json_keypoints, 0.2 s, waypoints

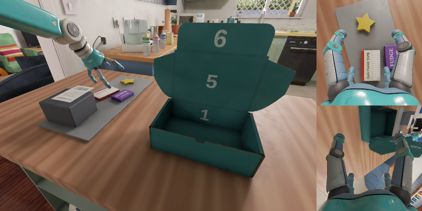R 551 -233 1063, 1 67 -75, 72 51 47, 126, tips 0 -73 123, 73 0 123, 0 73 123, -73 0 123. L 664 449 931, 55 -17 -82, 36 -84 42, 123, tips 0 68 123, 68 0 123, 0 -69 123, -68 0 123. Base. Head 20 31. Camera 162 31 1149, 80 29 -52, 34 -94 0
{"right": {"points": [549.8, -313.4, 1152.7, 498.2, -271.0, 1029.1, 603.2, -195.9, 1097.3], "thumb": [0.0, -72.7, 123.4], "index": [72.7, 0.0, 123.1], "middle": [0.0, 72.7, 123.2], "ring": [-72.6, 0.0, 123.0]}, "left": {"points": [598.0, 470.2, 1029.5, 689.4, 389.5, 961.1, 638.1, 509.4, 901.4], "thumb": [0.0, 68.2, 123.3], "index": [68.3, 0.0, 123.2], "middle": [0.0, -68.6, 123.2], "ring": [-68.2, 0.0, 123.1]}, "base": [0.0, 0.0, 0.000], "head": [0.351, 0.548]}

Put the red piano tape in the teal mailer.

{"right": {"points": [549.0, -313.8, 1152.8, 497.4, -271.5, 1029.2, 602.5, -196.3, 1097.5], "thumb": [0.0, -72.7, 123.5], "index": [72.6, 0.0, 123.1], "middle": [0.0, 73.0, 123.1], "ring": [-72.5, 0.0, 123.0]}, "left": {"points": [597.0, 470.0, 1030.1, 688.5, 389.6, 961.6, 637.4, 509.5, 902.3], "thumb": [0.0, 69.0, 123.3], "index": [67.9, 0.0, 123.6], "middle": [0.0, -68.5, 123.2], "ring": [-67.7, 0.0, 123.4]}, "base": [0.2, 0.0, 0.000]}
